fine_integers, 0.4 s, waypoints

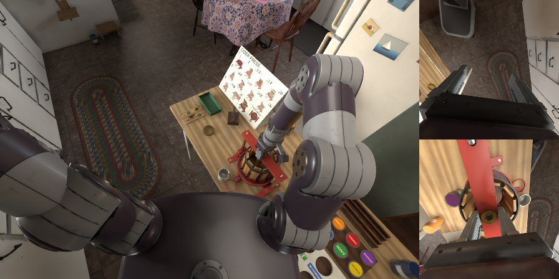R 362 -235 232, 0 0 -100, -49 87 0, 40. L 212 436 371, 0 0 -100, 1 100 0, 94. Base. Camera 9 -1 967, 50 0 -87, -1 -100 0
36233,-23482,23186,-8017,30367,38,3993,21153,43582,37144,-154,-31375,-63,9400,0,0,0

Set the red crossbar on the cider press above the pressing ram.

36212,-23462,23271,-8020,30375,35,5992,21601,44379,35594,260,-31365,-59,5919,-19,-10,0
